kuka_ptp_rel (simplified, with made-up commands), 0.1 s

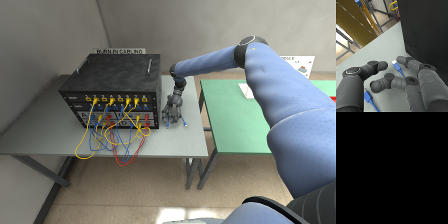R joints 89 27 -124 69 -72 60 97, 723 -176 846, -64 44 -63, 74 58 -34, 0, tips 0 -22 169, 15 21 178, -15 -25 119. Torso joints 755. Base. Head -14 46. Camera 137 -24 1571, 67 -16 -73, -24 -97 0

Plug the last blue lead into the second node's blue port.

PTP_REL {A1 -0.17, A2 -0.35, A3 -0.25, A4 -0.58, A5 0.02, A6 0.23, A7 -0.27}
